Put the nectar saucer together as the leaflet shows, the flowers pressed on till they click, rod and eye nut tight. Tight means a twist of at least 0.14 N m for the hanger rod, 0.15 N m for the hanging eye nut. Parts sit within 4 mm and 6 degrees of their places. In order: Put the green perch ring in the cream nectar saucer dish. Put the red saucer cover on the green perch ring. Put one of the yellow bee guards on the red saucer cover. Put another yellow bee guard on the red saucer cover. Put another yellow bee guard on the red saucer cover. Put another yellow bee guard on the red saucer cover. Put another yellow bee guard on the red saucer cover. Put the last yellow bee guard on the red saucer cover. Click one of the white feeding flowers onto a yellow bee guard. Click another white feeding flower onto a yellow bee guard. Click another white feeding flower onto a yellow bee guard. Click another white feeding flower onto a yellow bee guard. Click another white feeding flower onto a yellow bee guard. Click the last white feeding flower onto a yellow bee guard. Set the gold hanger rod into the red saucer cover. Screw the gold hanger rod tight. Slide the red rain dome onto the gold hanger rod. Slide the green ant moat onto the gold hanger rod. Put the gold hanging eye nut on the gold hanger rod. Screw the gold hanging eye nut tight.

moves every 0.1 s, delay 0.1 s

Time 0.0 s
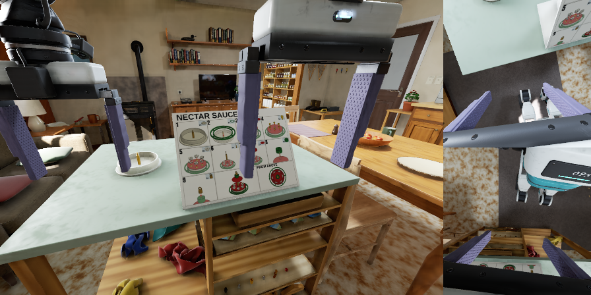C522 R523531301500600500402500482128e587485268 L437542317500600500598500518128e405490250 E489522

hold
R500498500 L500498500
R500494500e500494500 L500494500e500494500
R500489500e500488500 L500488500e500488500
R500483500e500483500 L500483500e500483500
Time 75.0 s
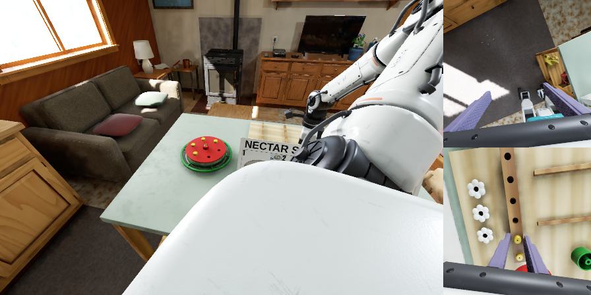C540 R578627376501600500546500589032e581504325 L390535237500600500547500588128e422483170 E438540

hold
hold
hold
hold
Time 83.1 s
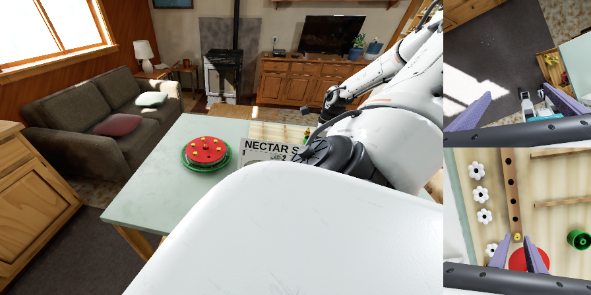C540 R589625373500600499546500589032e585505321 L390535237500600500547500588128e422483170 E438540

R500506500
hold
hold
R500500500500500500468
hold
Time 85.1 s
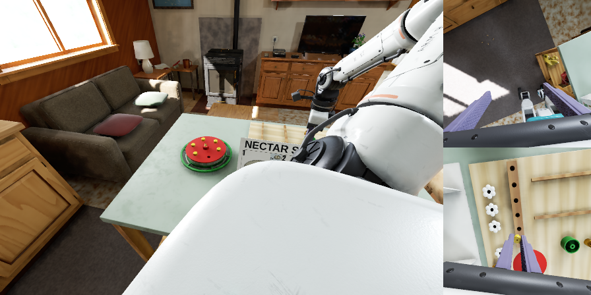C540 R573610375501600500546500589016e577493318 L390535237500600500547500588128e422483170 E438540

R446500502
R446500502
R446500503
R447500503
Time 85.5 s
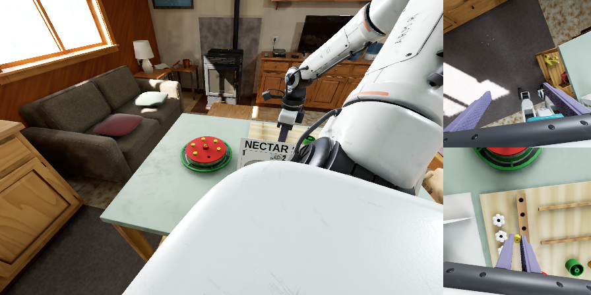C540 R549610376501600500546500589016e567491325 L390535237500600500547500588128e422483170 E438540

R447500503
R446500502
R446500502
R447500503
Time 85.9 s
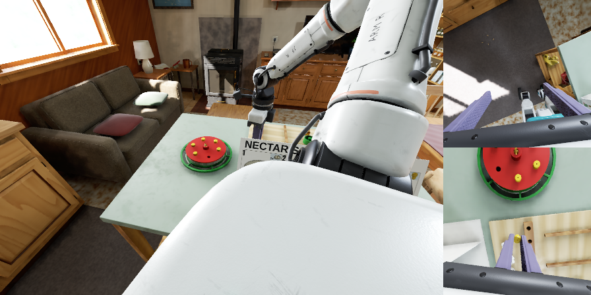C540 R526610377501600499546500589016e557492333 L390535237500600500547500588128e422483170 E438540

R447500503
R446500503
R446501503
R449504503e465507512
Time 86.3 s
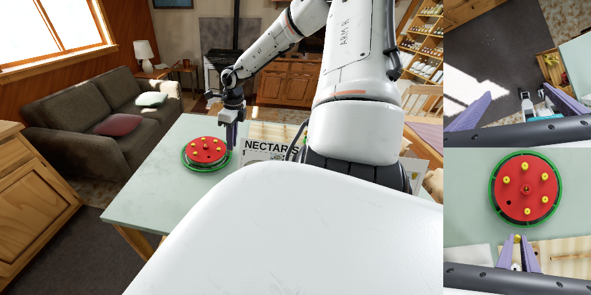C540 R502610378501600499546500589016e543496341 L390535237500600500547500588128e422483170 E438540

R454508503
R468511502
R484513501
R495509501
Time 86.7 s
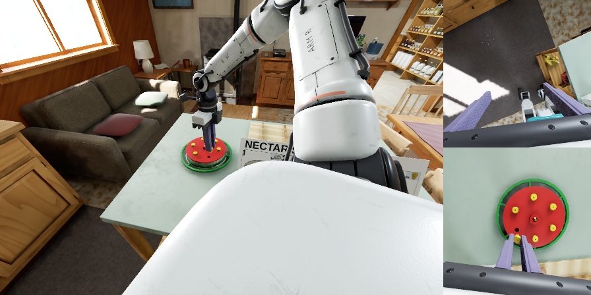C540 R486614379501600499546500589016e532500345 L390535237500600500547500588128e422483170 E438540

R499503501
hold
hold
R501505500
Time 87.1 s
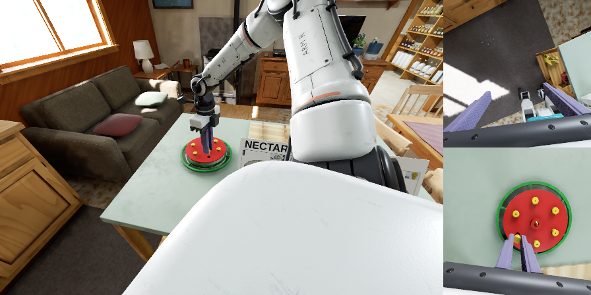C540 R485615379500600500546500589016e531500345 L390535237500600500547500588128e422483170 E438540

R501510501
R500512501
R500512500
R500512500
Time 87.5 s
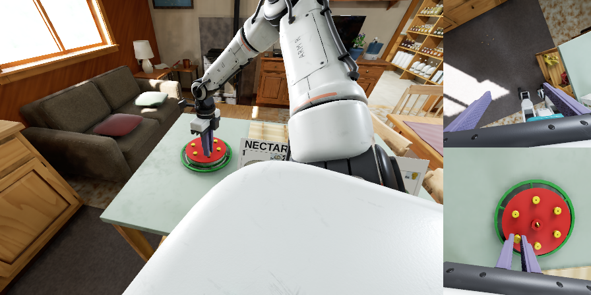C540 R485620379500600500546500589016e530502346 L390535237500600500547500588128e422483170 E438540

R500511500
R500507500
hold
hold
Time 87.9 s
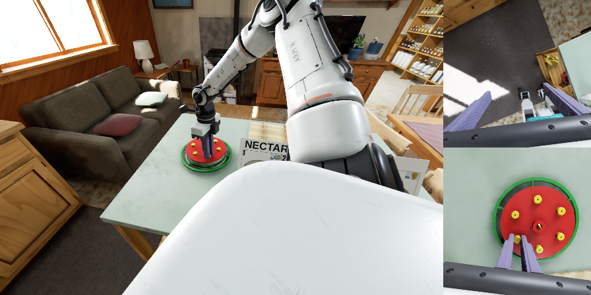C540 R485623379500600500546500589016e529504347 L390535237500600500547500588128e422483170 E438540

R500500500501500500511
hold
R500500500500500500500
hold
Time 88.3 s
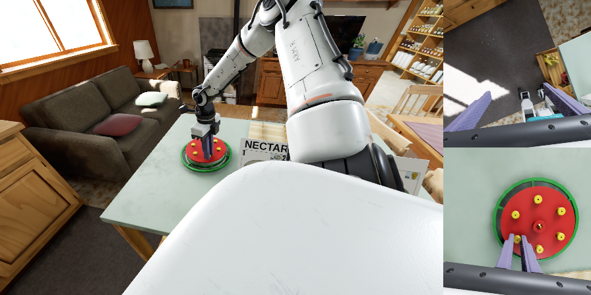C540 R485623379500600500546500589016e529504347 L390535237500600500547500588128e422483170 E438540

hold
hold
R500498500
R500492500
R501485500
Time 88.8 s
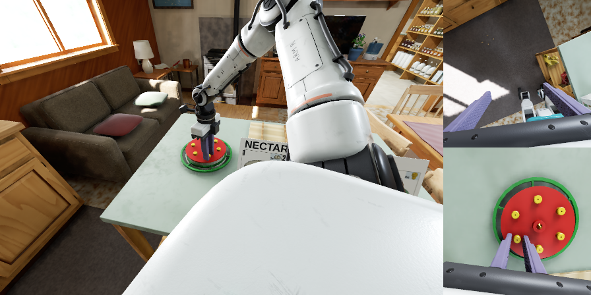C540 R485623379500600500546500589027e529503347 L390535236500600500547500588128e422483170 E438540

R506480499
R512479496500498500525
R527486492500496500500
R541495490500495500500
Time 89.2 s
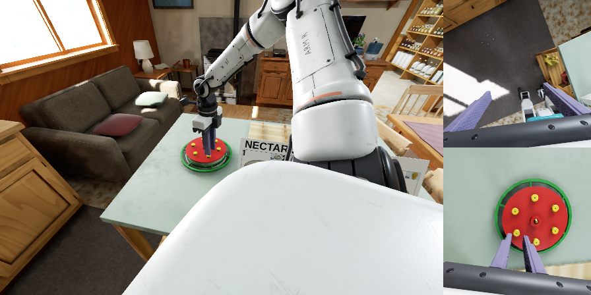C540 R489614378500600501544499590027e537498343 L390535237500600500547500588128e422483170 E438540

R548500488500494500500
R550501487500493499500e531489484
R551501486499493499500e529489482
R551500486499493499500
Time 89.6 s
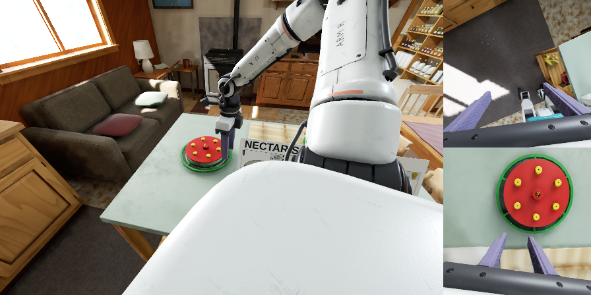C540 R510614373499600501536499593052e553493336 L390535237500600500547500588128e422483170 E438540

R551500486500493499500
R551501487500493499500
R547504488500494499500
R542509489500495499500
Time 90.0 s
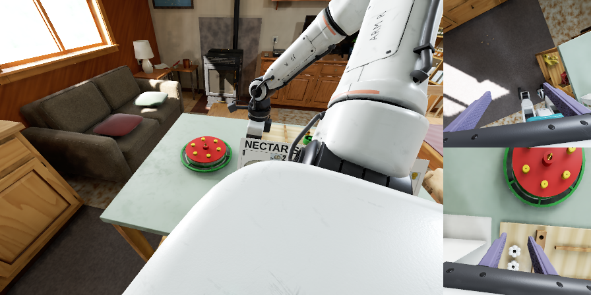C540 R532614367499600501525500597052e565490327 L390535237500600500547500588128e422484170 E438540

R529513492
R514514496
R505509499
hold
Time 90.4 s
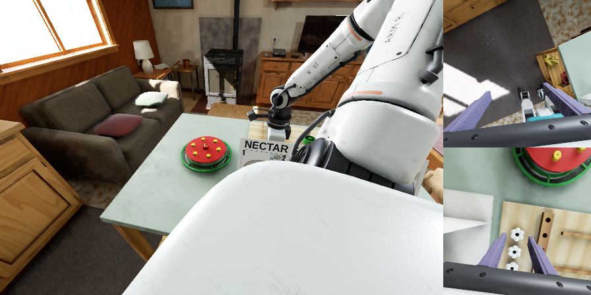C540 R542620363499600501522499598052e567492326 L390535237500600500547500588128e422483170 E438540

hold
R500500500500499500500
hold
hold
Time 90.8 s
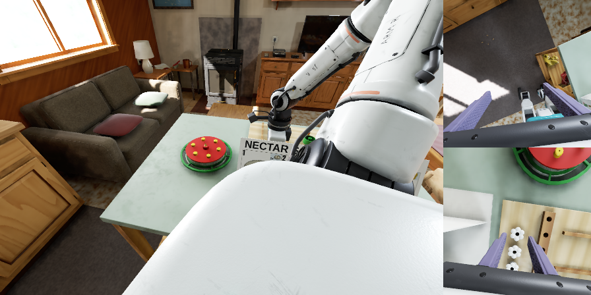C540 R543620363500600501521499598052e567492326 L390535237500600500547500588128e422483170 E438540

R499505501
R499511501499501500500
R499517501
R500520500
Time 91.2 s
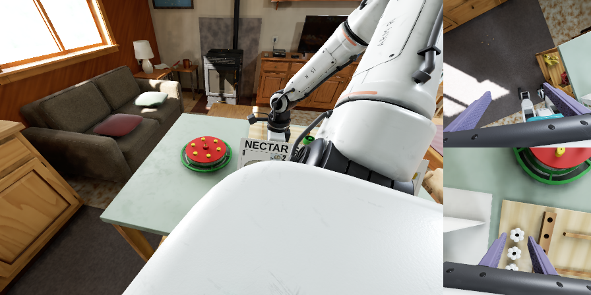C540 R542623364500600500522500598052e567495330 L390535237500600500547500588128e422483170 E438540

R500517500
R500512500
R499507500
R500502500
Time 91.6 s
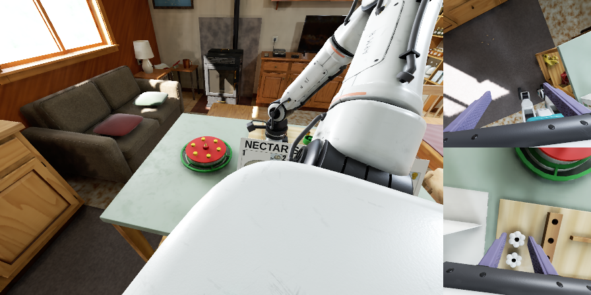C540 R542630364500600500522500597052e565498334 L390535237500600500547500588128e422483170 E438540

hold
R500500500500500500460
R500500500500500500460
R500500500500500499460
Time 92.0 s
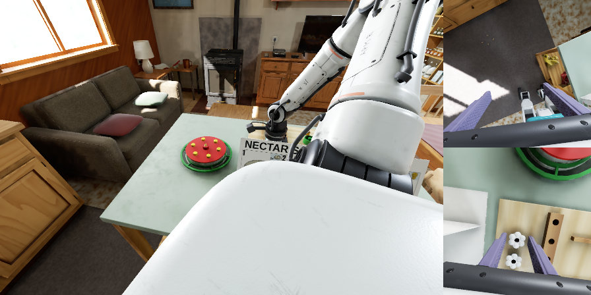C540 R542630364500600500522500597047e565498334 L390535236500600500547500588128e422483170 E438540

R500500500500500500460
R500500500500500500490
R500500500500500500490
R500500499500500500490
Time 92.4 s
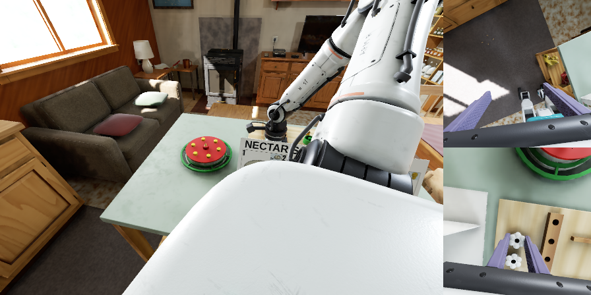C540 R542630364500600500522500597035e565498334 L390535236500600500547500588128e422483170 E438540

hold
hold
hold
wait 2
R500492501
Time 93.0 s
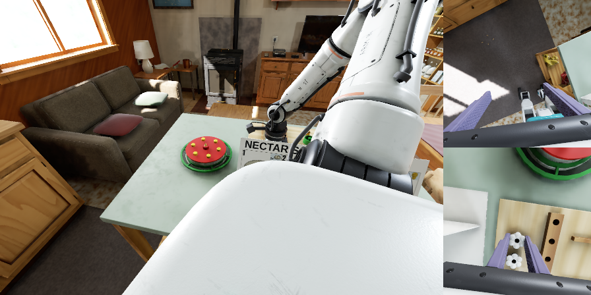C540 R542630364500600500522500597035e565498334 L390535237500600500547500588128e422483170 E438540

R500483501
R499470501
R495461502
R483467511
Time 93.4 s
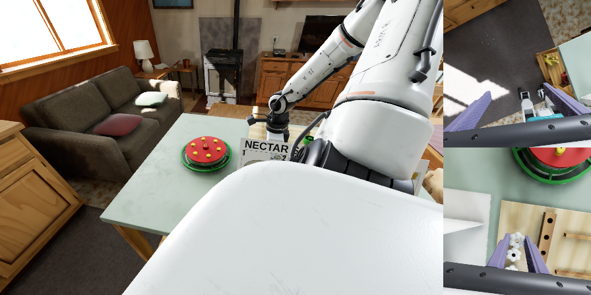C540 R541618365500600500522500597035e567491326 L390535237500600500547500588128e422483170 E438540

R471479520
R462491526
R458498528
R458501528
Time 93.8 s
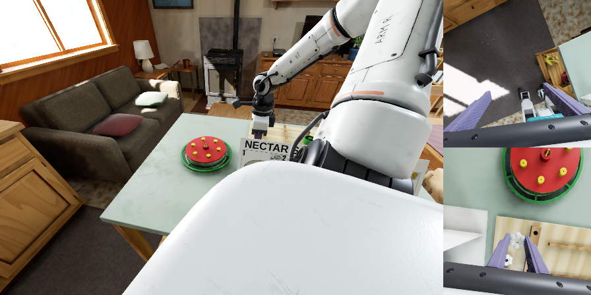C540 R526612375501600499522501597035e562495333 L390535237500600500547500588128e422483170 E438540

R458501529e478518525
R457500529
R457500528
R457500529
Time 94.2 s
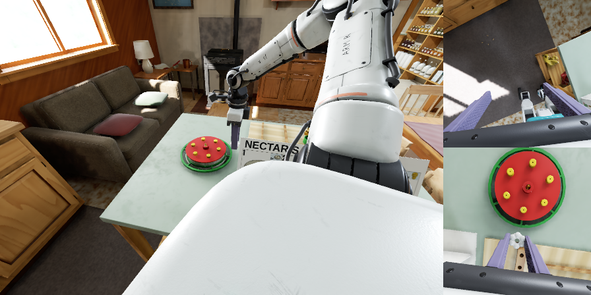C540 R508612387501600499523501597035e552504344 L390535236500600500547500588128e422483170 E438540

R457500530
R457500529e460516515
R457500529
R458500528
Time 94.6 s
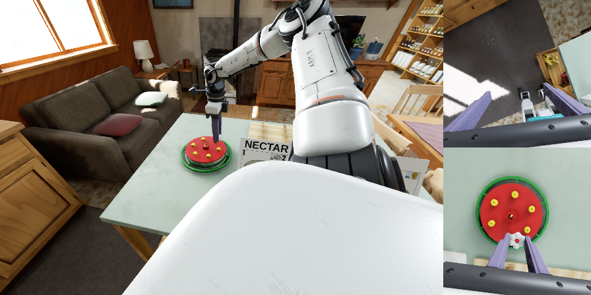C540 R489612400501600499523501597035e534512351 L390535237500600500547500588128e422483170 E438540

R461503525
R472507518
R484510510
R493506504
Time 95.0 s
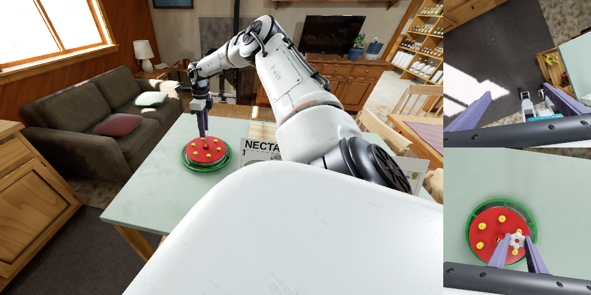C540 R478616408501600499523501597035e520520353 L390535236500600500547500588128e422483170 E438540

R497502502
hold
hold
R500504500
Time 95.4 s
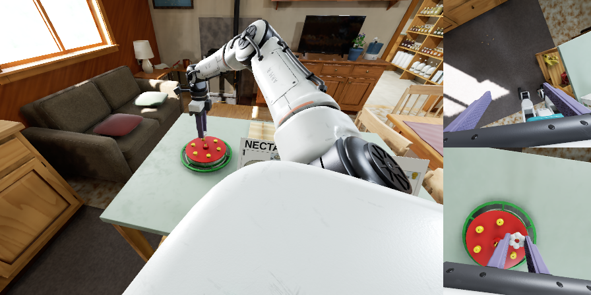C540 R477616409500600500523500597035e519521353 L390535236500600500547500588128e422483170 E438540

R500509500
R499511500
R500510500
R500510500
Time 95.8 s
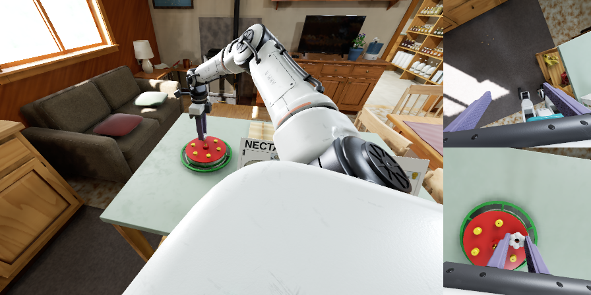C540 R477620409500600500522500597035e518523354 L390535237500600500547500588128e422483170 E438540

R500511500
R500510500
R500512500
hold
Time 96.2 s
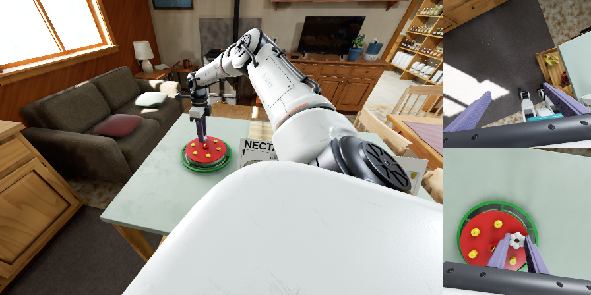C539 R476622409500600500522500597035e517524355 L390535237500600500547500588128e421484171 E438540

hold
R499505500
R498501499
R498499499
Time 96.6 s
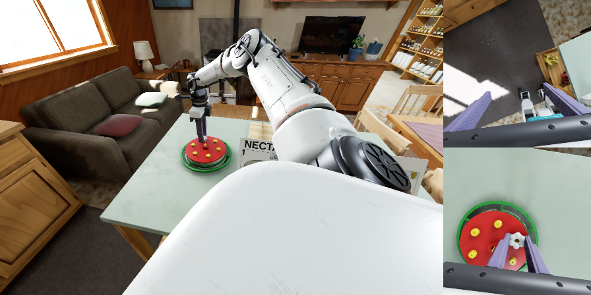C540 R476622409500600500522500597035e517524354 L390535236500600500547500588128e422483170 E438540

hold
hold
R499499500500500500510
R499499500500500500508
hold
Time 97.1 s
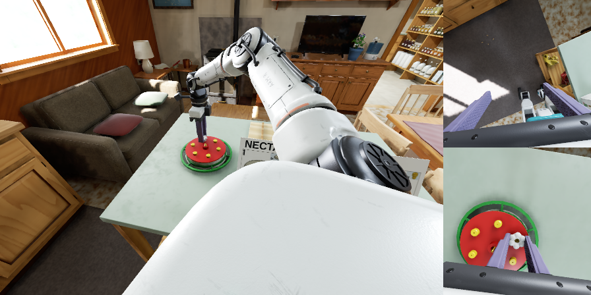C540 R476622408500600500522500598035e517524354 L390535237500600500547500588128e422483170 E438540

hold
hold
hold
R500497500
R500489500
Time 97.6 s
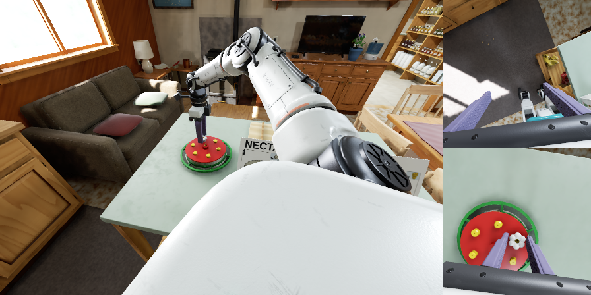C540 R476622408500600500522500598043e517523354 L390535237500600500547500588128e422483170 E438540

R502483498
R508481495
R518485490500500500509
R531492483
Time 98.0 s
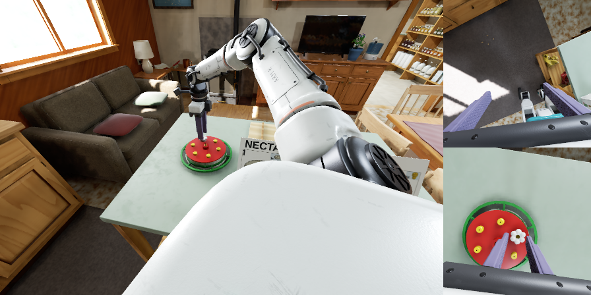C540 R478615407500600500522500598043e524517353 L390535236500600500547500588128e422483170 E438540

R541498477
R544500474
R544501473
R544501473e541486485
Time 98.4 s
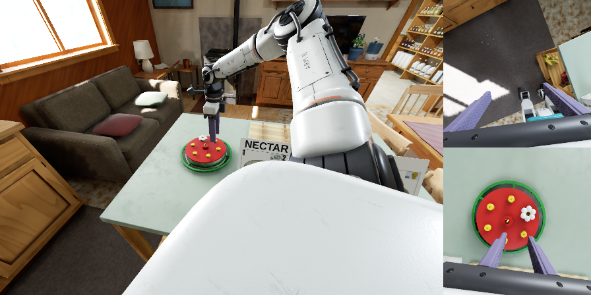C540 R496614397499600501522499598052e546510349 L390535236500600500547500588128e422483170 E438540

R545500473e533482482
R546499474e527479479
R546500474e523478477
R546500474e520479476
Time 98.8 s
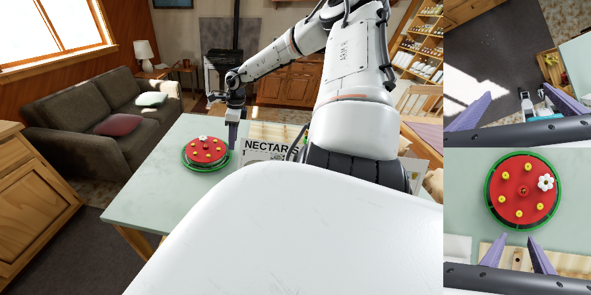C540 R515614385499600501522499598052e559501339 L390535236500600500547500588128e422483170 E438540

R546500474e518480475
R545499474
R545499474
R545500474
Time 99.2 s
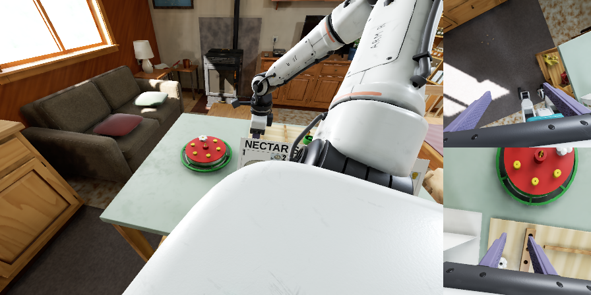C540 R535614373499600501522499598052e568493327 L390535236500600500547500588128e422483170 E438540

R543503475
R540507477
R531511482
R518514490
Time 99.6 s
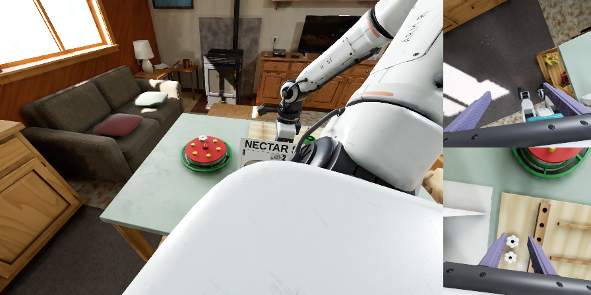C540 R553616362499600501522500598052e574491319 L390535237500600500547500588128e422483170 E438540

R508512496
R502506499
hold
hold
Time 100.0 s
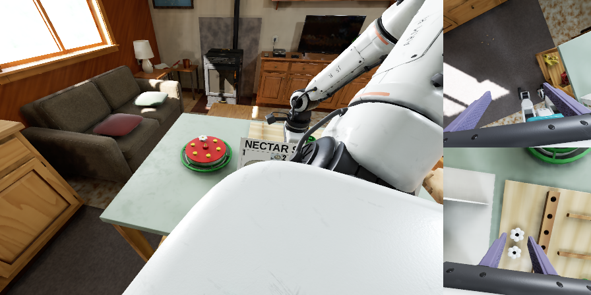C540 R556620361500600500522500598052e574492320 L390535237500600500547500588128e422483170 E438540

hold
R501505500
R501511500
R501517500
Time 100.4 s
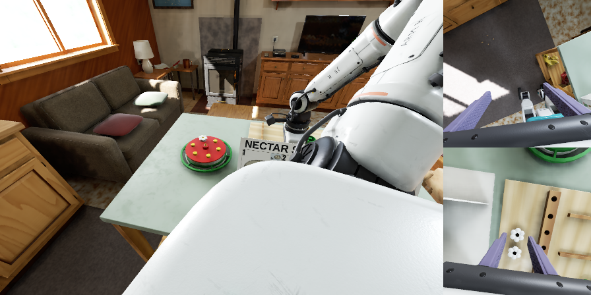C540 R556622360500600500522500598052e574493322 L390535237500600500547500588128e422483170 E438540

R500520500
R500518500
R501513500
R500507500
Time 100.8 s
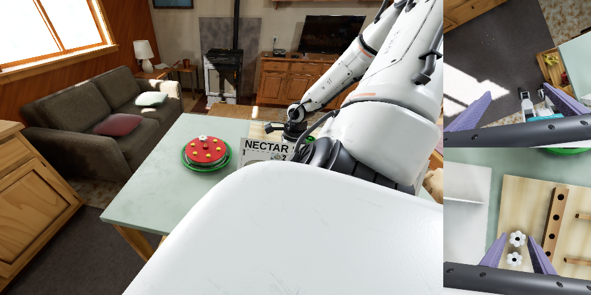C540 R556630360500600500522500598052e573497327 L390535236500600500547500588128e422483170 E438540

hold
hold
R500499500500500500460
R501500500499500500460
R500500500500500500460
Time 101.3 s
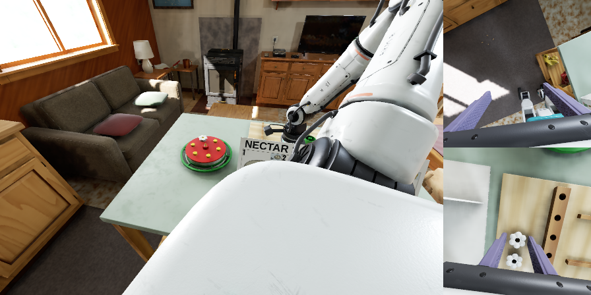C540 R556630360500600500522500598052e573497327 L390535236500600500547500588128e422483170 E438540

R500500500500500500500
R500500500500500500460
R500500500500500500465
hold
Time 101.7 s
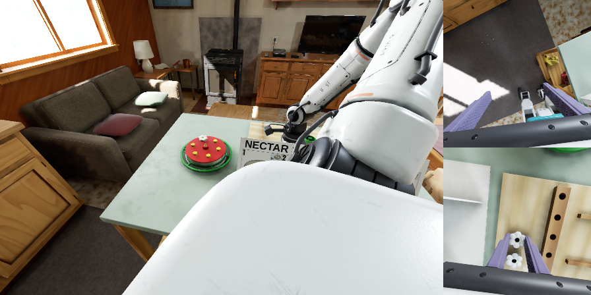C540 R556630360500600500522500598035e573497327 L390535237500600500547500588128e422483170 E438540

hold
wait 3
R500492500
R500482501
R497468501
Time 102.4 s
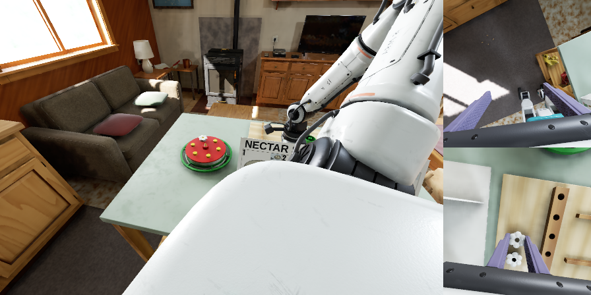C540 R556626360500600500522500598035e573495325 L390535236500600500547500588128e422483170 E438540

R493459503
R478467508
R462482514
R454494519
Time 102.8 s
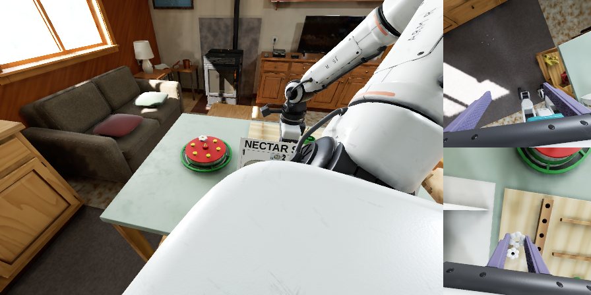C540 R547613364500600500522500598035e571490321 L390535237500600500547500588128e422483171 E438540

R451499521
R450500520
R450500520
R450500520
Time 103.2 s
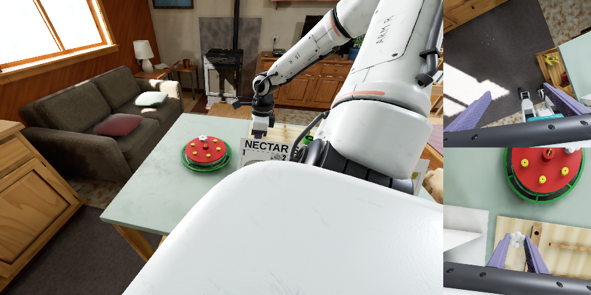C540 R525612373501600499522501598035e562494332 L390535237500600500547500588128e422483170 E438540

R450501520
R450500520e474517524
R449500520e470517522
R449500521e467517520
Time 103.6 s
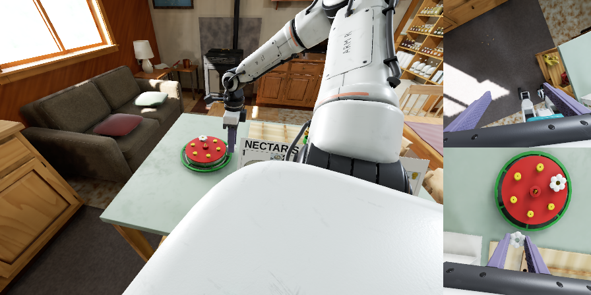C540 R503612382501600499522501598035e550502343 L390535237500600500547500588128e422483170 E438540

R450500521
R450499521
R449499520
R450500520
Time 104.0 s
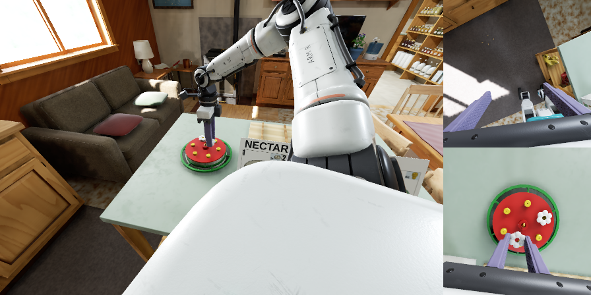C540 R482613391501600499523501597035e532509350 L390535237500600500547500588128e422483170 E438540

R454502518
R466507513
R480510507
R492506503
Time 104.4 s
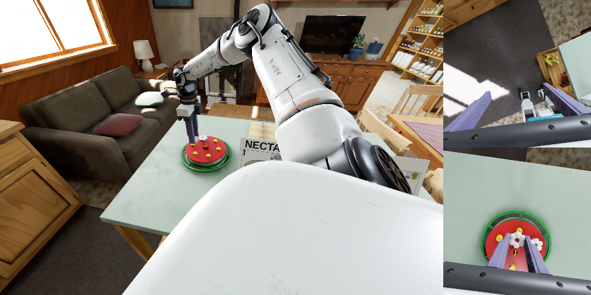C540 R467616397501600499522501597035e517516351 L390535236500600500547500588128e422483170 E438540

R497501501
hold
hold
hold
hold
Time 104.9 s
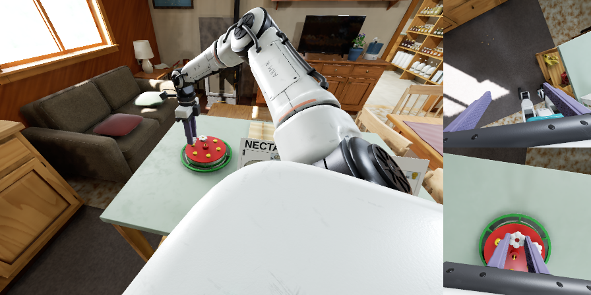C540 R466616397500600500522500598035e516516351 L390535236500600500547500588128e422483170 E438540

R500505501
R500510502
R500511502
R500510501
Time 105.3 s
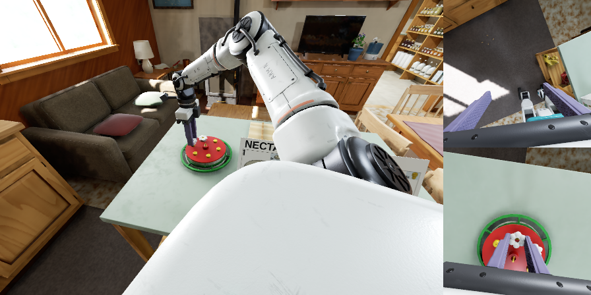C540 R466619398500600500522500598035e515518352 L390535237500600500547500588128e422483170 E438540

R500510500
R500511500
R499511500
R500513500
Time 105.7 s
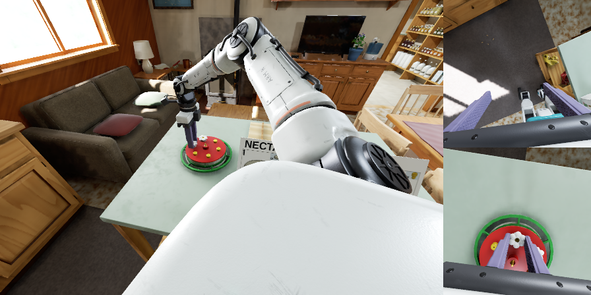C540 R466622398500600500522500598035e514520353 L390535237500600500547500588128e421484171 E438540

hold
hold
R500507499
R500502499
R500501499
